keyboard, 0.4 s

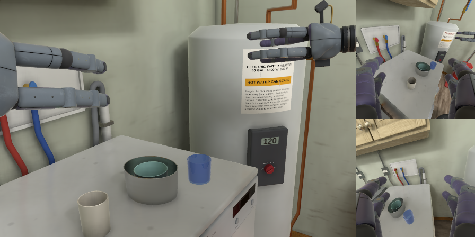R 207 66 791, -91 12 40, 41 17 89, 138, tips 22 -79 176, 22 78 176, -22 78 176, -22 -78 176. L -193 79 400, 10 30 95, 99 -9 -7, 151, tips 22 88 176, 22 -88 176, -22 -88 176, -22 88 176. Camera 405, -1 29 96, 100 3 0

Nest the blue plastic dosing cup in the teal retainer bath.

R> a48 f52 s11 k1 q2 l9 x26 thumb 0 7 0 index 0 -14 0 middle 0 -14 0 ring 0 14 0
